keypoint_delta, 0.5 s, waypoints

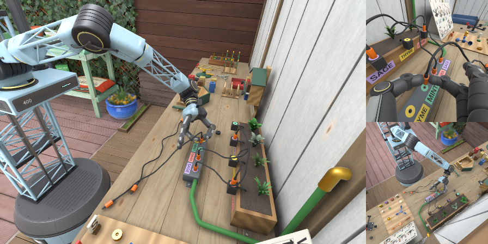R 105 491 590, 22 46 -86, -97 0 -24, 8, tips 0 -18 157, 30 95 177, 0 13 160, -30 94 177. Camera 586, 3 56 83, 100 -5 0

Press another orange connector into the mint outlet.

R500510500498489494514489497t500512493i500494502m500478485r500495502
